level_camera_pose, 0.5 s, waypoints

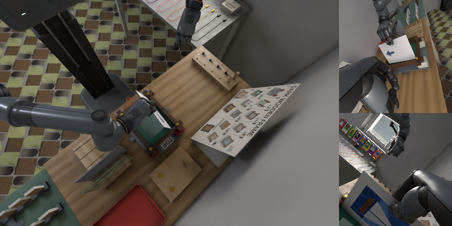R -57 619 244, 38 86 34, 58 -51 64, 0, tips 17 40 123, 24 53 125, 6 50 124, -14 43 56. L 73 558 527, -1 100 1, 29 0 96, 0, tips 15 -42 106, 24 -51 108, 6 -44 69, -13 -41 62. Base. Camera 805, 4 94 34, 100 -4 0
R486655311538586534558449564000t500500500i500500500m500500500r500500500 L518640382499600501529500596000t500500500i500500500m500500500r500500500 B500500500

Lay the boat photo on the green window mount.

R486656311537586534558450564000t502523490i499487493m500489494r500499500 L518640382499600500530500595000t501500500i500500499 B500500501
